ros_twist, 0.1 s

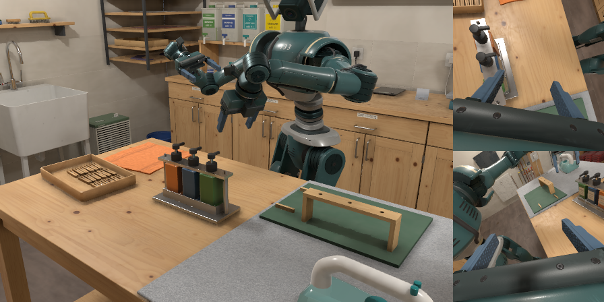R 393 -53 316, -36 88 -32, 93 31 -22, 110. L 456 392 239, 6 -54 -84, -100 -8 -1, 80. Base. Camera 883 1449 565, -33 -88 -33, -93 36 -1

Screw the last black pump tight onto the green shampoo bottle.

right_twist: {linear: {x: 0.000, y: 0.000, z: 0.000}, angular: {x: 0.00, y: 0.00, z: 0.00}}
right_gripper: {position: 0.110}
left_twist: {linear: {x: -0.071, y: -0.013, z: 0.052}, angular: {x: -0.63, y: -0.28, z: 1.56}}
left_gripper: {position: 0.080}
cmd_vel: {linear: {x: 0.000, y: 0.000}, angular: {z: 0.00}}
